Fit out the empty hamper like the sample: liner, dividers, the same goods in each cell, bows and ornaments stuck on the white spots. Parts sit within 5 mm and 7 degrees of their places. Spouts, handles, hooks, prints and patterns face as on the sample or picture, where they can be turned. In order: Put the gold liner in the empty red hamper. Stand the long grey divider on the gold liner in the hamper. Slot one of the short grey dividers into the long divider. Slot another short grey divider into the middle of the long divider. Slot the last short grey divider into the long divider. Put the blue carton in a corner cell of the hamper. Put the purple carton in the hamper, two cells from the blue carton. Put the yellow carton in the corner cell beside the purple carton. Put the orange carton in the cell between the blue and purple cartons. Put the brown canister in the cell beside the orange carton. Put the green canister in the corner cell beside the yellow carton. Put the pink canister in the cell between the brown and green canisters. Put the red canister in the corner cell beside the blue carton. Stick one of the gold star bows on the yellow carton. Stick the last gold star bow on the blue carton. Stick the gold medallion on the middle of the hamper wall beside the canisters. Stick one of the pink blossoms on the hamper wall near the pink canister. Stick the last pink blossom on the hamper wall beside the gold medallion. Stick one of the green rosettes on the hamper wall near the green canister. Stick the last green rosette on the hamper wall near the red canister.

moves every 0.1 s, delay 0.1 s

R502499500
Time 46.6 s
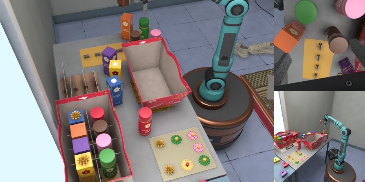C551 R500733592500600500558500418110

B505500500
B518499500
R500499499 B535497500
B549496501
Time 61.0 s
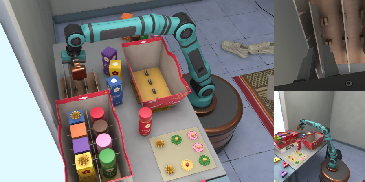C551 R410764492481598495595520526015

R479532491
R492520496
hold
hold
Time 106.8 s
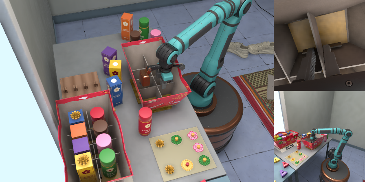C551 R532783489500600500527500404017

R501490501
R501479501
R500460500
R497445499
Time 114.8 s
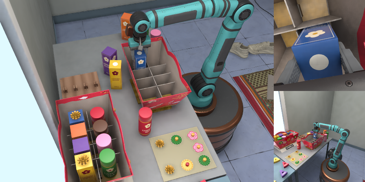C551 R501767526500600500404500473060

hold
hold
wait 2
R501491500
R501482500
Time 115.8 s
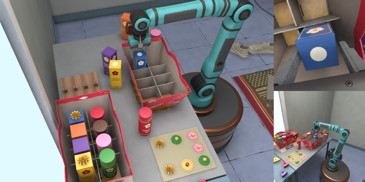C551 R500759526500600500403500474071

R450472511500536500500
R438484513500544500506
R432494514500549500500
R430501513500548500500
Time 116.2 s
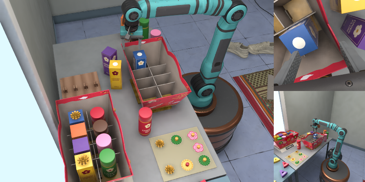C551 R485750529500600500401500511077

R433507512499539500500
R440512509500526500500
R457514507
R474513504
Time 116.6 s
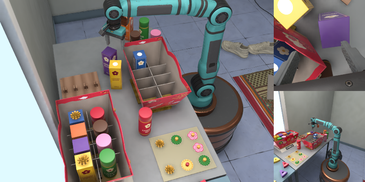C551 R464752533500600500414500550077

R489509502
hold
hold
hold
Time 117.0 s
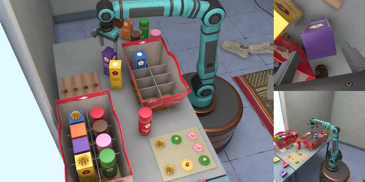C551 R459756534500600500415500552077

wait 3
R502498499
hold
hold
R502504499
R502512499
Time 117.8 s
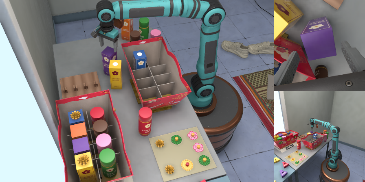C551 R459756534500600500415500552077

R501525499
R501534500500501500495
R501534500
R502527500500500500495
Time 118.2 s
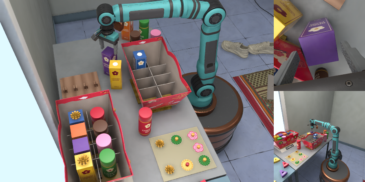C551 R459763533500600500415500552072

R502516500
R502507500500500501495
hold
R502499500500500500495
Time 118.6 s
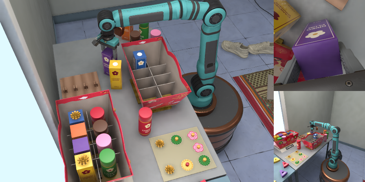C551 R459769534500600500415500552062

R502499500500500500500
hold
R501495500
R501487500500500500495
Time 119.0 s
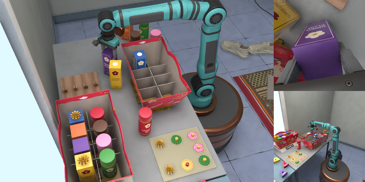C551 R459769534500600500415500552061

R501472500
R501453500
R502438499
R502429499
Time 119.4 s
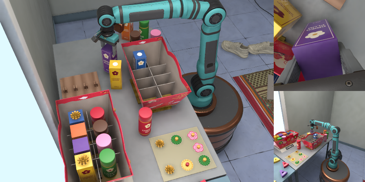C551 R459758534500600500415500552061

R502425499500499500500
R501424500500497500500
R505425497500494500500
R511428493500489500500
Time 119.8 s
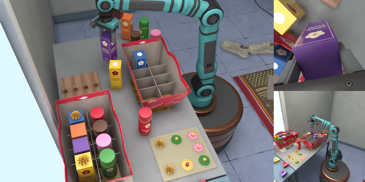C551 R459735533500600500414500550061

R523434484500485500500
R534443475500481500500
R544454466499480500500
R552464461499479500500
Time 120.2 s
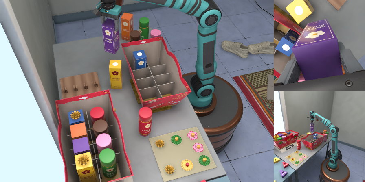C551 R467716527500600501406500534061

R556474457499479500500
R559484455500479500500
R559494454500479500500
R559504453500480500500
